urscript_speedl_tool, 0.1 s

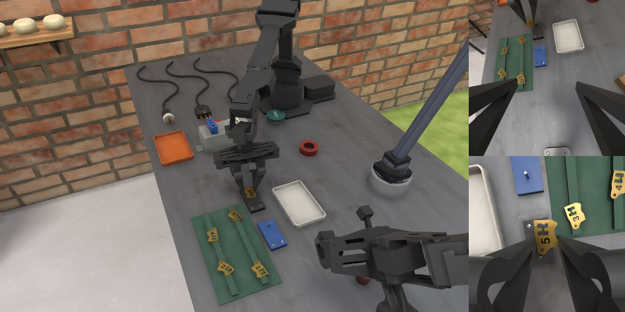R 20 587 554, 5 98 -21, -96 -1 -27, 23. L 160 481 323, -29 74 61, 96 20 22, 66. Camera 648, -2 66 75, 100 2 0

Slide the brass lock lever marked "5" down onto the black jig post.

speedl(in_tool([-0.095, -0.041, 0.030, 0.07, -0.03, -0.14]), a=5) # right
rq_move(205) # right
speedl(in_tool([0.000, 0.000, 0.000, 0.00, 0.00, 0.00]), a=5) # left
rq_move(0) # left
